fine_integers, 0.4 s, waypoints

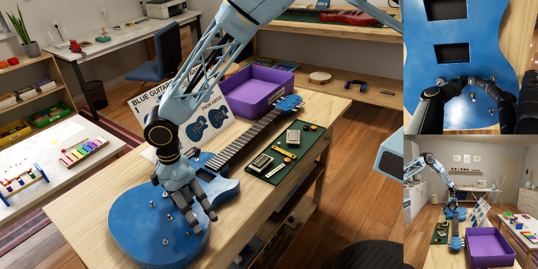R 520 596 68, 1 1 -100, -100 -8 -1, 15, tips 0 -19 176, 30 119 162, 0 19 178, -30 124 157. Camera -12 812 698, 70 -43 -57, -59 -80 -12
51979,59556,6767,-22971,21254,-16,1482,0,-1882,17596,3034,11871,16218,0,1930,17818,-3034,12450,15681

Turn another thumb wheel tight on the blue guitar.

51889,59484,6151,-12079,28946,6,0,0,-687,17160,3034,11509,16528,0,90,17149,-3034,11701,16336
